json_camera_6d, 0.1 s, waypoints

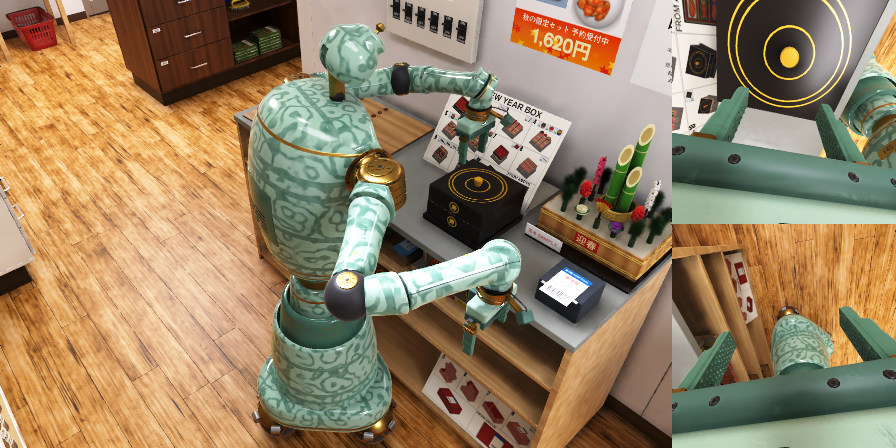R 315 229 1190, 5 76 65, -71 48 -51, 110. L 384 -199 1588, 4 76 65, -76 44 -47, 72. Base. Camera 1112, -4 -76 -65
{"right": {"position": [0.315, 0.229, 1.190], "rotation": [0.698, 0.442, -0.563, -0.715, 0.480, -0.509], "gripper": 0.110}, "left": {"position": [0.384, -0.199, 1.588], "rotation": [0.643, 0.475, -0.601, -0.765, 0.442, -0.468], "gripper": 0.072}, "base": [0.000, 0.000, 0.000]}

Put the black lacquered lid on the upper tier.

{"right": {"position": [0.315, 0.227, 1.190], "rotation": [0.698, 0.441, -0.564, -0.715, 0.480, -0.509], "gripper": 0.110}, "left": {"position": [0.324, -0.267, 1.625], "rotation": [0.643, 0.483, -0.595, -0.765, 0.434, -0.476], "gripper": 0.080}, "base": [0.000, 0.000, 0.000]}
